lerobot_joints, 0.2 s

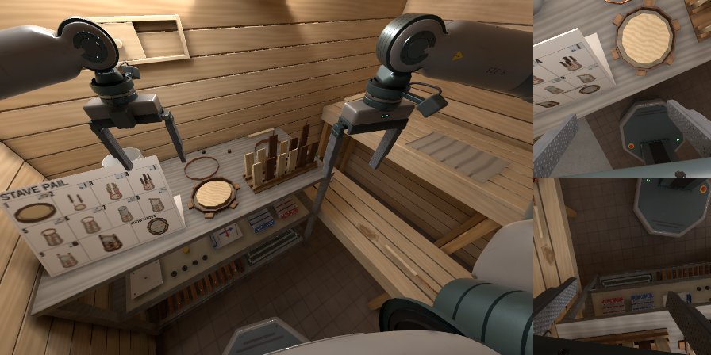R joints 122 64 -97 131 -65 97 -113, 416 -316 1202, 0 0 -100, 0 100 0, 128. L joints 107 38 -89 104 106 -98 67, 574 183 1197, 0 0 -100, 0 -100 0, 128. Torso joints 780. Base. Camera 135 -20 1508, 69 -17 -71, -24 -97 0
{"right_j1.pos": 121.7, "right_j2.pos": 64.0, "right_j3.pos": -96.9, "right_j4.pos": 130.7, "right_j5.pos": -65.5, "right_j6.pos": 97.3, "right_j7.pos": -112.6, "right_grip.pos": 100, "left_j1.pos": 107.0, "left_j2.pos": 38.0, "left_j3.pos": -88.5, "left_j4.pos": 104.0, "left_j5.pos": 105.8, "left_j6.pos": -98.1, "left_j7.pos": 67.3, "left_grip.pos": 100, "t1.pos": 780.4, "forward.pos": 0.0, "left.pos": 0.0, "turn_left.pos": 0.0}

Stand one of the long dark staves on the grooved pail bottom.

{"right_j1.pos": 121.6, "right_j2.pos": 64.1, "right_j3.pos": -96.9, "right_j4.pos": 130.6, "right_j5.pos": -65.5, "right_j6.pos": 97.3, "right_j7.pos": -112.7, "right_grip.pos": 100, "left_j1.pos": 107.0, "left_j2.pos": 37.9, "left_j3.pos": -88.5, "left_j4.pos": 103.8, "left_j5.pos": 105.9, "left_j6.pos": -98.2, "left_j7.pos": 67.3, "left_grip.pos": 100, "t1.pos": 780.4, "forward.pos": 0.0, "left.pos": 0.0, "turn_left.pos": 0.0}
